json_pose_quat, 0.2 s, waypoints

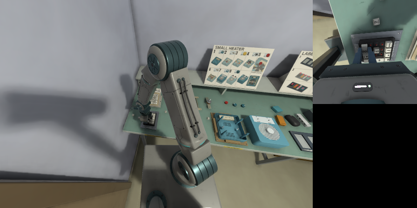R 374 231 52, 0 0 -100, 99 -14 0, 17. Base. Camera -2 151 766, 60 1 -80, 1 -100 0
{"arm": {"position": [0.374, 0.231, 0.052], "rotation": [0.001, 0.754, 0.657, -0.002], "gripper": 0.017}, "base": [0.000, 0.000, 0.000]}

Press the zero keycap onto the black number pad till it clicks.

{"arm": {"position": [0.374, 0.232, 0.044], "rotation": [0.001, 0.755, 0.656, -0.001], "gripper": 0.013}}
